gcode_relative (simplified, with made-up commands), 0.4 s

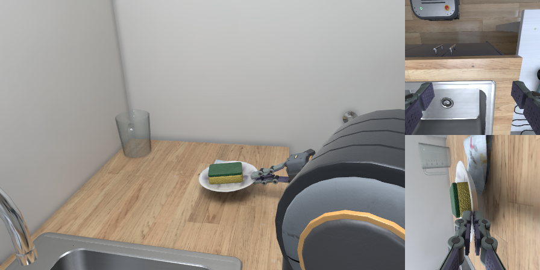R 509 -351 62, 90 -21 -37, -36 8 -93, 3. L 403 337 236, 0 0 -100, 0 100 0, 106. Camera 440 455 546, 24 -88 -40, -97 -24 -6

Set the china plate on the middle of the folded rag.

T1 G91 G1 X17.3 Y-57.3 Z-1.1 A0.0 B0.1 C-4.9 S0.0
